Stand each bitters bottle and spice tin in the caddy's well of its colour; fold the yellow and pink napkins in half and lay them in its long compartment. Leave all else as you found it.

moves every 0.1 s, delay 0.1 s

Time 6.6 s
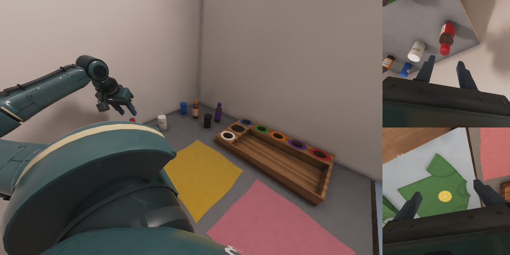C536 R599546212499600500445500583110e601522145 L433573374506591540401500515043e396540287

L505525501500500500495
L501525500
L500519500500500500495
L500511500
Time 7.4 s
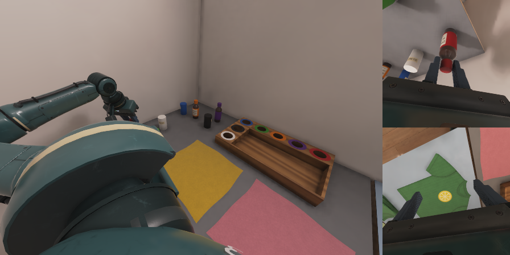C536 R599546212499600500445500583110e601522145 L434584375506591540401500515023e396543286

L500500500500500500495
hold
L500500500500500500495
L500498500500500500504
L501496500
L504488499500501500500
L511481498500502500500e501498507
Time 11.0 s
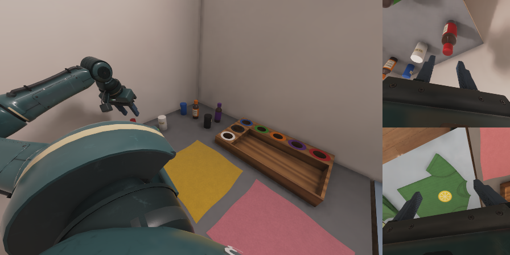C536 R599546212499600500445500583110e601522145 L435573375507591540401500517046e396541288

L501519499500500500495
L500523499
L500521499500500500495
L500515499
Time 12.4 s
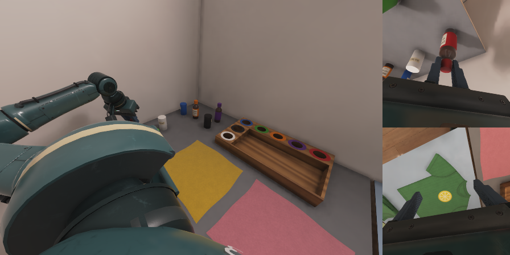C536 R599546212499600500445500583110e601522145 L435583374507591540401500517022e396543286

L526478495500504500500
L543480492500506500500
L553487490500507501500
L556492490500507500500
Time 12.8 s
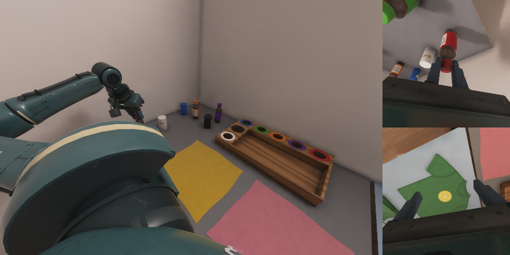C536 R599546212499600500445500583110e601522145 L445576372509591540402500521022e397542291

L557495490500507500500e509495535
L557496489500508500500e512498539
L557496489500508500500e517500544
L556495490500508499500
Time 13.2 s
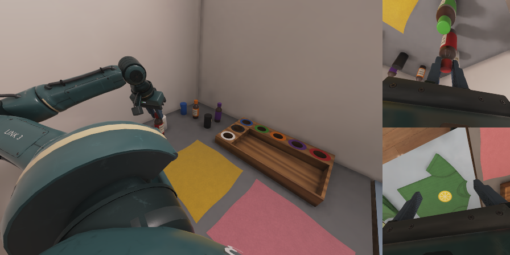C536 R599546212499600500445500583110e601522145 L469572368512592538405500532022e401538306

L555496490500507500500
L556496490500507500500
L557496489500508500500
L557496490500508499500
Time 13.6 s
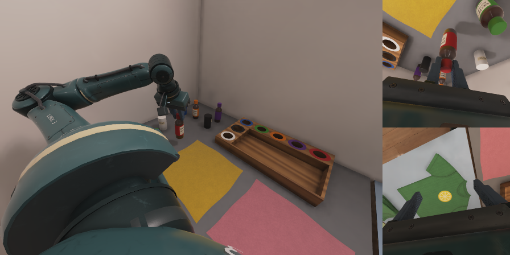C536 R599546212499600500445500583110e601522145 L492571364516592537409500541022e412538326

L557495490501508499500
L556496490500507500500
L557495489500507500500
L557495490500508499500
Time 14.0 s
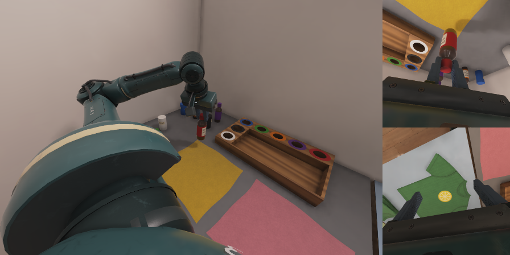C536 R599546212499600500445500583110e601522145 L516569359520591535414500551022e433542345

L557495490500508499500e560506522
L556496489500508500500
L557495489500508500500
L556495489500507499500
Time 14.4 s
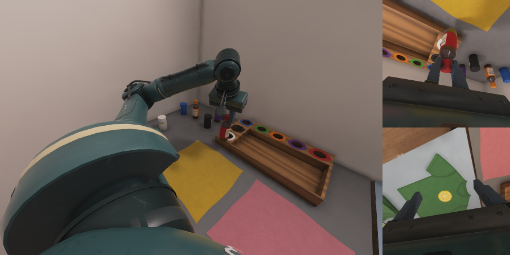C536 R599546212499600500445500583110e601522145 L540568355524592532420500560022e459545355

L557495489500507499500
L556496489500508499500
L557496489500508499500
L557496489500508499500
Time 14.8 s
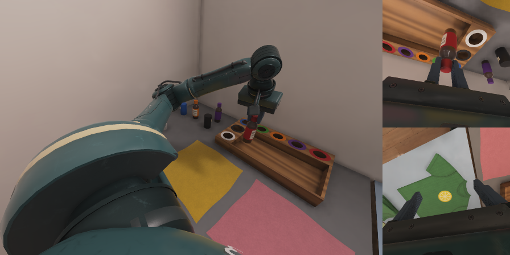C536 R599546212499600500445500583110e601522145 L563566350527592529427500568022e483546356

L557495489500508500500e549492487
Re500500500 L556495489500508500500e546490484
L557495489500507499500e545490480
L557496489500507499500
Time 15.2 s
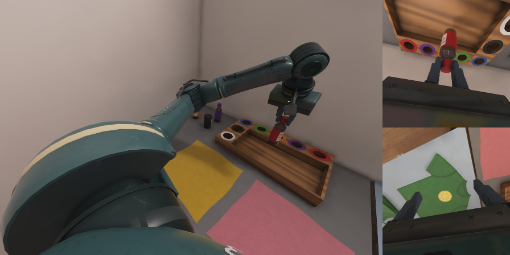C536 R599546212499600500445500583110e601522145 L587564345530592526435500576022e504544350

L558495490500508499500
L557497490500508499500
L555503490500507499500
L551510490500507499500
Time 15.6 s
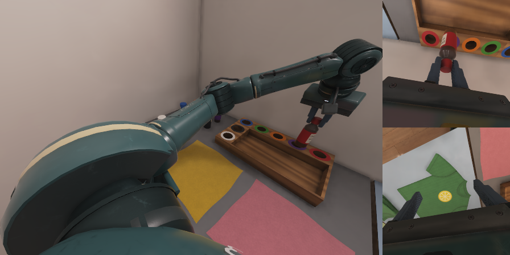C536 R599546212499600500445500583110e601522145 L611563341533592523443500582022e523539338

L536517494500505499500
L518519498
L506514501500501499500
hold
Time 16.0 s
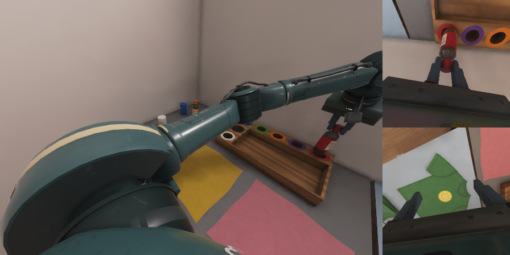C536 R599546212499600500445500583110e601522145 L626569337534592521449500586022e534539326

hold
hold
L504502501
L508506501
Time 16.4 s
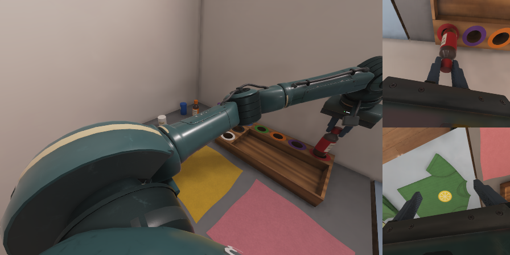C536 R599546212499600500445500583110e601522145 L626570338535591520450500586022e534540326

L509509500
L505512501
L502516500
L500519501
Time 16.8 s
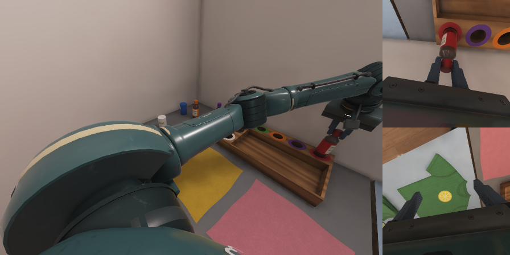C536 R599546212499600500445500583110e601522145 L629574338535591520450500586022e537541323

L500519500
L500516500
L500510500
hold
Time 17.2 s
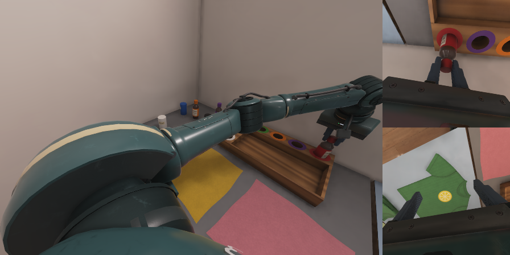C536 R599546212499600500445500583110e601522145 L629581338535591520450500587022e536545324

hold
hold
L500502501500500500524
L500500501
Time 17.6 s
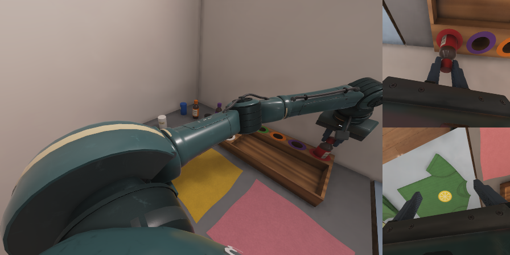C536 R599546212499600500445500583110e601522145 L629581338535591520450500587022e536545325

L500490500
L498477501
L492464506500499500500e497480504
L484459514500497500500e491477511
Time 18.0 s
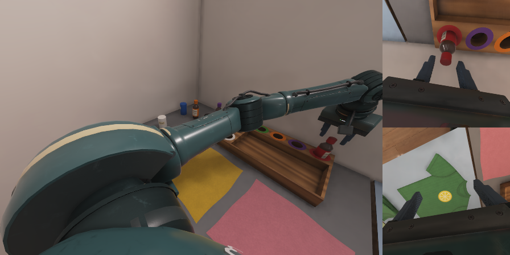C536 R599546212499600500445500583110e601522145 L629576338535591520450500586046e536543325

L473467525500496500500e480484523
L463481533500495500500
L458494538500495500500
L457502538500494500500
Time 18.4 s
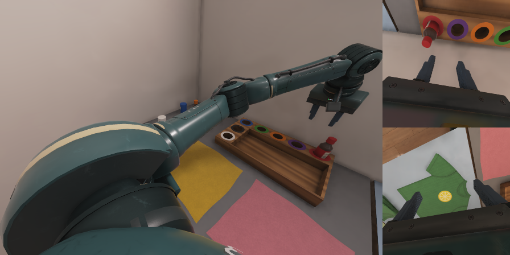C536 R599546212499600500445500583110e601522145 L617564349534591523444500583046e528537333

L457505538500494501500
L457506539500494501500
L458505538500495500500
L458506538500494500500e462505519
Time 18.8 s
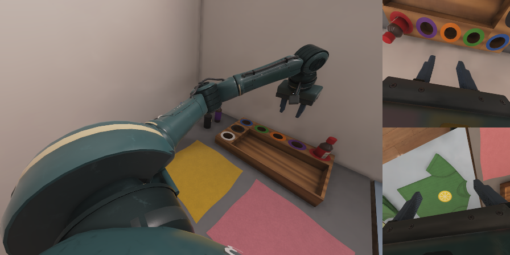C536 R599546212499600500445500583110e601522145 L599566365532591526438500578046e513542345

L457505538500494500500
L457505538500494500500
L457505538500495500500
L458505538500494501500
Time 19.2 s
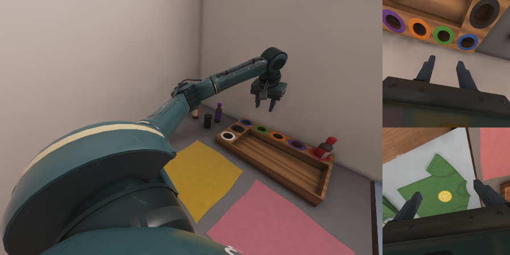C536 R599546212499600500445500583110e601522145 L581568381530591528432500573046e497544353

L458505538500494501500
L458505537500494500500
L457505538500494500500e469499504
L457505538500494500500
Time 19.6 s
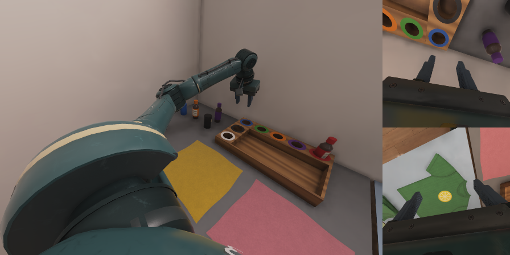C536 R599546212499600500445500583110e601522145 L564570397528591530426500567046e483546356

L458505537500495500500
L461505535500495500500
L468504529500495500500
L478503520
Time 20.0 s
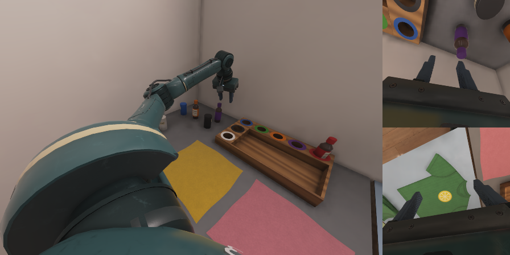C536 R599546212499600500445500583110e601522145 L546573412525591532421500561046e473546356

L488501511
hold
L500500500500499500500
hold
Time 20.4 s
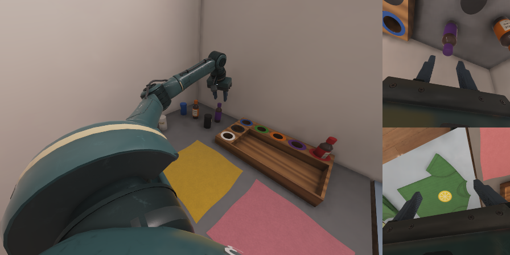C536 R599546212499600500445500583110e601522145 L542573416525591532420500560046e470546356

hold
L500505500500500500495
L500511500
L500518499500500500495
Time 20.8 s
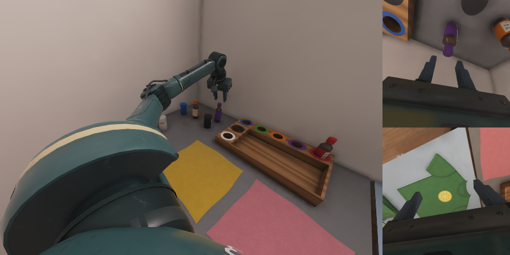C536 R599546212499600500445500583110e601522145 L542574416524591533419500559041e470546356

L500522499
L500520499500500500495
L499515499
L500508499500500500495
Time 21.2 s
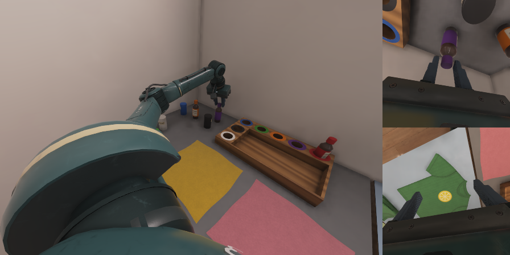C536 R599546212499600500445500583110e601522145 L542582416524591533419500559031e468549356

L500503500
L500501500500500500495
L500500500
L500500500500500500495
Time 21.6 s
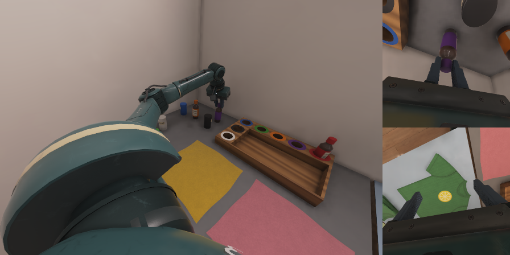C536 R599546212499600500445500583110e601522145 L542584416524591533419500559023e468550356

hold
L500499500500500500495
L501496500500500500504
L502487499
L504477496500501500500
L514469487500502500500e510488501
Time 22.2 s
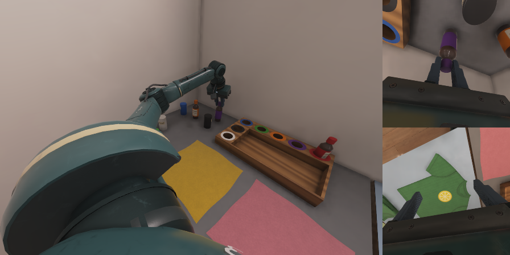C536 R599546212499600500445500583110e601522145 L542581415524591533419500559022e468549356

L526468478500504500500e517487501
L537476469501505500500
L541487465500506500500
L543494463500506500500
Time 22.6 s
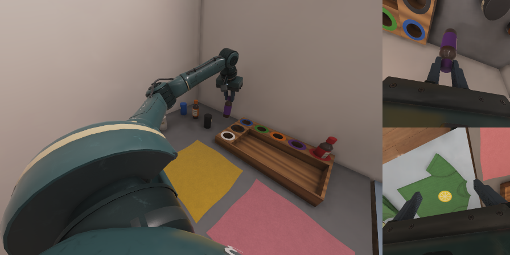C536 R599546212499600500445500583110e601522145 L554570405526591532423500564022e475545356

L544496463500506500500
L545498462500506500500
L545498462500506500500e532497495
L544497462500506500500e533495492
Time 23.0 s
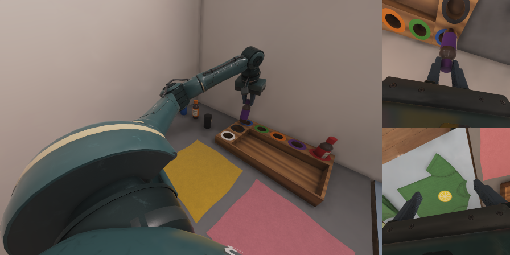C536 R599546212499600500445500583110e601522145 L572568390529591529429500570022e487545355

L544496462500506500500e536496490
L544497463500506500500e537495487
L545498462500506499500e538496485
L544497462500506499500e537494483
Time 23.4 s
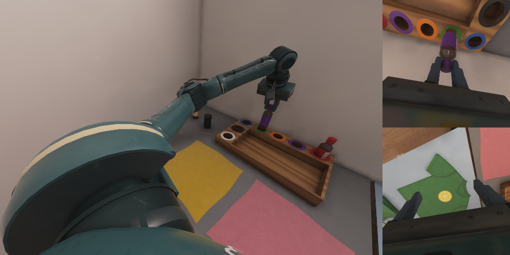C536 R599546212499600500445500583110e601522145 L591567374531591527435500576022e502543351

L544497462500506500500
L544498463500506500500
L542504464500506500500
L531508474500504499500
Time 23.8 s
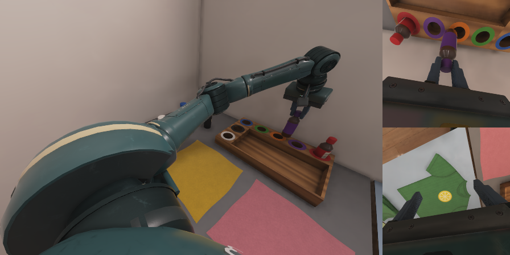C536 R599546212499600500445500583110e601522145 L609567358533591524442500581022e518541342

L519511483500503499500
L509508493
L503503497
hold
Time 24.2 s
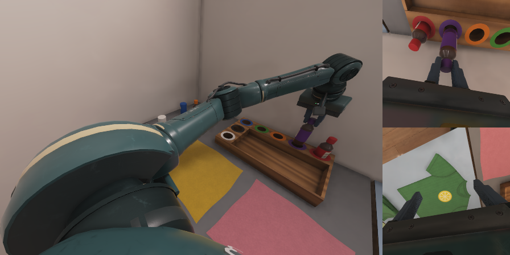C536 R599546212499600500445500583110e601522145 L616570352534591523445500583022e525542336

hold
hold
hold
L500503501
L499507501
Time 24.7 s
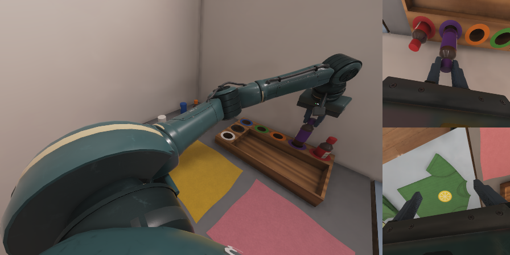C536 R599546212499600500445500583110e601522145 L616570352534591523445500583022e525542336

L499511501
L499512500
L500515500
L500520501
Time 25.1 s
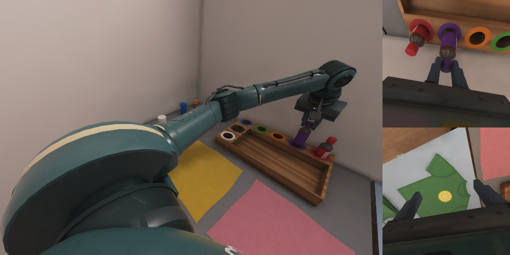C536 R599546212499600500445500583110e601522145 L616575352535591522445500583022e524544337

L500518501
L499514500
L499507500
L500503500500499501500
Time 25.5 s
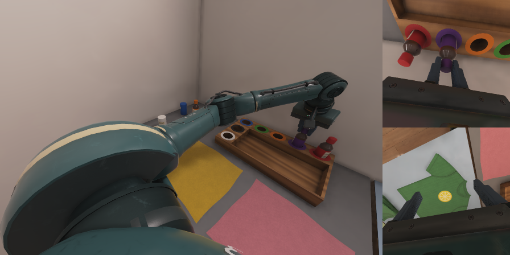C536 R599546212499600500445500583110e601522145 L616581352535591522445500584022e524548338

hold
L500502500500500501500
L499502501500500500524
L499501501
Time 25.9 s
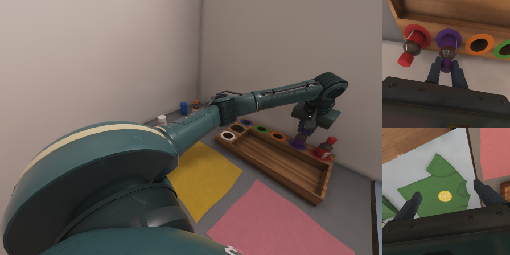C536 R599546212499600500445500583110e601522145 L616581352534591523445500583023e524548337

L500497500e500493501
L500487499e502488500
L498477501e501486500
L491465506e497484503
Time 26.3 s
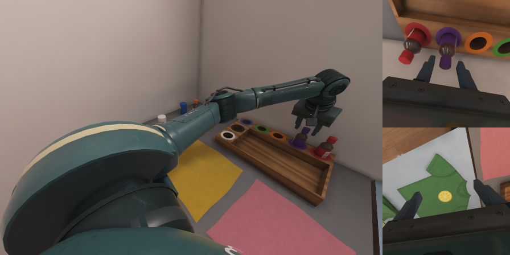C536 R599545212499600500445500583110e601522145 L616578353534591523444500583046e523545338

L482458512500498500500
L469467521500496500500
L460482528500495500500
L454494533500494500500
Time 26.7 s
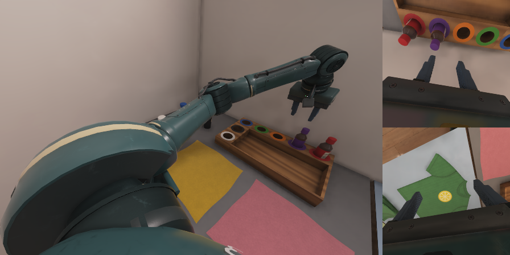C536 R599546212499600500445500583110e601522145 L607565359533591524441500581046e519540341

L453501533500494501500
L453505533500494501500
L452506533500494500500e457506517
L452505533500494500500e457504515
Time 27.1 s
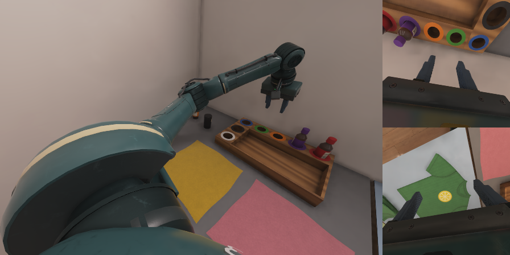C536 R599546212499600500445500583110e601522145 L587565373531591527434500576046e503543350

L453505533500494500500e459503511
L453505533500494500500e460503508
L453505532500494501500e461504505
L453504533500494501500e462502503
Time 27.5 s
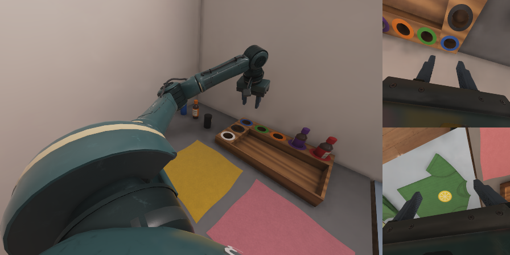C536 R599546212499600500445500583110e601522145 L570567385529591529429500570046e485545355

L453505532500494500500
L453505533500494500500
L452504533500494500500
L453505533500493500500
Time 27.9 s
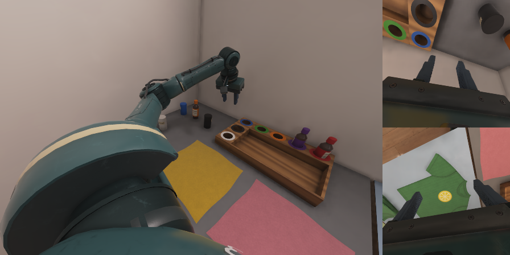C536 R599546212499600500445500583110e601522145 L548569400526591532423500563046e470546356

L453505533500493500500
L453505533500494500500
L453504532500494500500
L454504531500494500500
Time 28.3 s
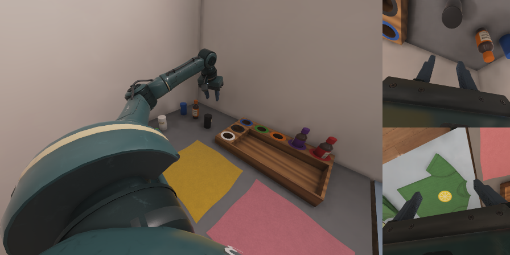C536 R599546212499600500445500583110e601522145 L528571414523591534417500556046e458546355

L456505530500494500500
L465504525500495500500
L475502518
L487501509
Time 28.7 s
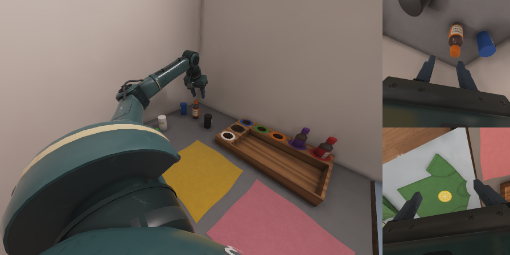C536 R599546212499600500445500583110e601522145 L511573425521591535413501549046e452546353

L495500503500499501500
L500500500
hold
hold
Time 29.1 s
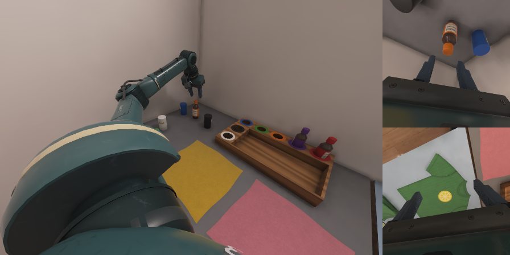C536 R599546212499600500445500583110e601522145 L509573427520592535413500549046e451546353

hold
L500505500500500500495
L500511499
L499519499500500500495
L499522498500500500495
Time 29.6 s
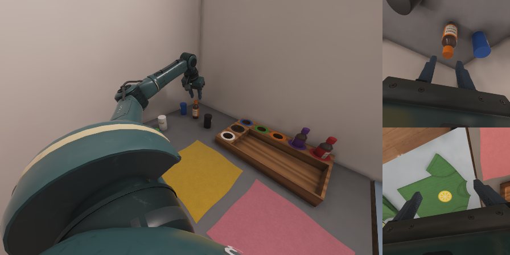C536 R599546212499600500445500583110e601522145 L509576427519592535413500549040e451546353

L499521498
L500515499500500500495
L500508500
L500503500500500499495
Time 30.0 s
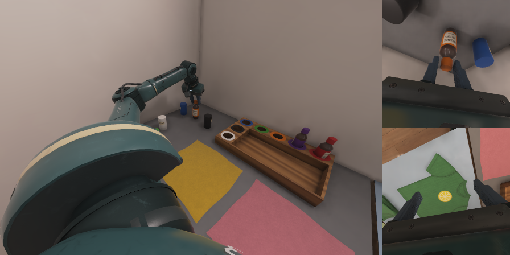C536 R599546212499600500445500583110e601522145 L509584426519592535413500549031e448547352

hold
L500499500500500500495
hold
L500500500500500500495
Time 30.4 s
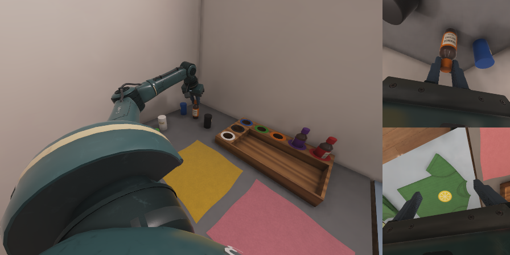C536 R599546212499600500445500583110e601522145 L509584426520591535413500549023e448547352

L500498500
L500495500500500500495
L501487500500500500504
L505479498e505494503
L517471495500502500500
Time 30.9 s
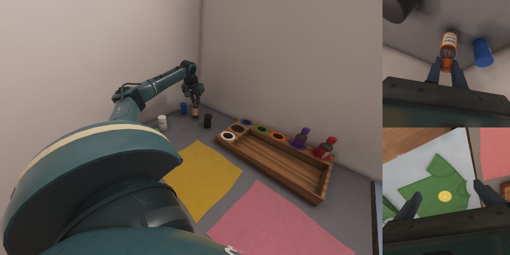C536 R599546212499600500445500583110e601522145 L509582426520591535413500549022e448547352

L530469491501504500500
L543476487501505500500
L549487485500505500500
L552495484500505500500
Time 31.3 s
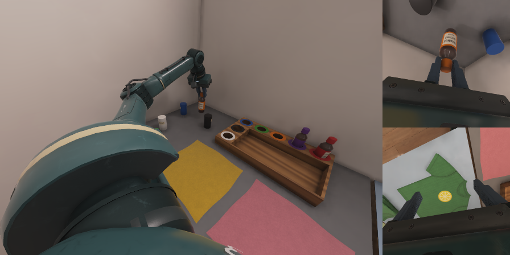C536 R599546212499600500445500583110e601522145 L520570423521591535415500552022e456545354

L554497484500505500500
L554498484500506500500
L553498484500506500500
Re500500500 L552498483500506499500e537494498
